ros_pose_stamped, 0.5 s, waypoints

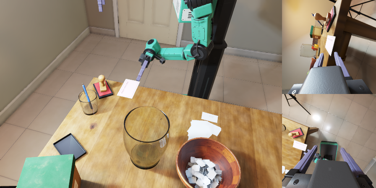R 494 30 1056, 0 0 -100, 0 -100 0, 80. L 309 234 776, 34 91 -24, 22 -32 -92, 36. Camera 314 1075 1455, -1 -72 -69, -100 1 1
right_pose: {position: {x: 0.4939, y: 0.0298, z: 1.0559}, orientation: {x: 1.000, y: 0.000, z: -0.001, w: 0.001}}
right_gripper: {position: 0.0800}
left_pose: {position: {x: 0.3088, y: 0.2343, z: 0.7763}, orientation: {x: -0.786, y: 0.011, z: -0.207, w: 0.582}}
left_gripper: {position: 0.0355}

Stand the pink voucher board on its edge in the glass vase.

left_pose: {position: {x: 0.3168, y: 0.2223, z: 0.7613}, orientation: {x: -0.675, y: 0.214, z: -0.213, w: 0.674}}
